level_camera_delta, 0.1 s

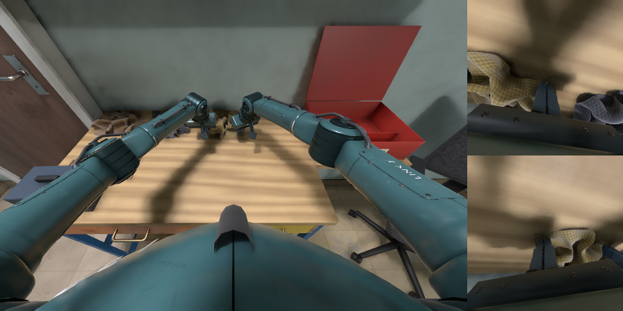R 27 490 578, -19 91 38, -89 0 -45, 2. L -127 490 580, 0 91 42, -100 0 -1, 2. Base. Head 0 49. Camera 1287, 0 75 66, 100 0 0

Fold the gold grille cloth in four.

R500501499500501500498 L500501499500500500498 B500500500
